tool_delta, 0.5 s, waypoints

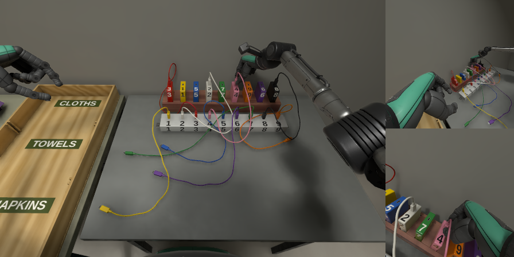R 181 448 621, -27 96 4, -6 -6 100, 2, tips 16 36 124, 16 60 125, 7 45 63, -10 43 56, -22 42 51. L -312 256 324, 57 82 3, -33 26 -91, 13, tips 15 -27 124, 15 -67 126, 6 -44 74, -10 -40 66, -22 -39 60. Base. Head 0 48. Camera 581, 0 77 64, 100 0 0

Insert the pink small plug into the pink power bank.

R503501461501500500512t499491500i499508500m500501504r500498504l501498503 L499499500500500500499t501500500i500500500m500501500r500500499l500500499 B500500500 E499499
